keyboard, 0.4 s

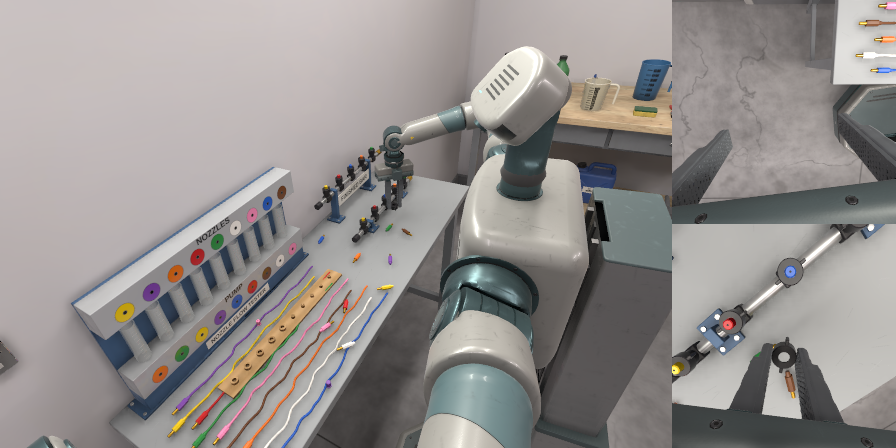R 149 790 1234, 0 100 -1, 98 0 19, 28. L -289 615 141, 0 100 0, 40 0 91, 128. Base. Camera 876, -5 57 82, 100 9 0

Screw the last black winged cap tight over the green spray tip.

R> d24 r13 w84 e16 x10
